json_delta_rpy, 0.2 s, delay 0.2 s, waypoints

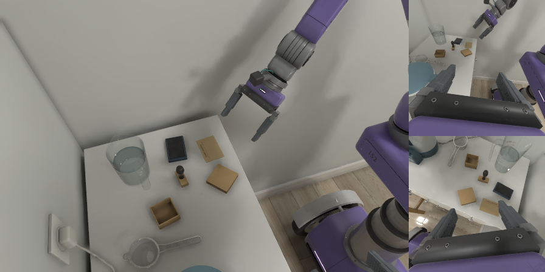R 477 -273 150, 63 16 -76, 50 -83 24, 94. L 466 134 231, 2 -90 -43, -100 1 -6, 94. Camera 696 192 736, -15 -61 -78, -95 30 -4

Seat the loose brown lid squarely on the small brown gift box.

{"right": {"position": {"x": 51.5, "y": 37.9, "z": -66.3}, "rotation": {"roll": 2.7, "pitch": 11.5, "yaw": 6.8}, "grip": 0.85}, "left": {"position": {"x": -0.2, "y": -0.3, "z": 0.1}}}
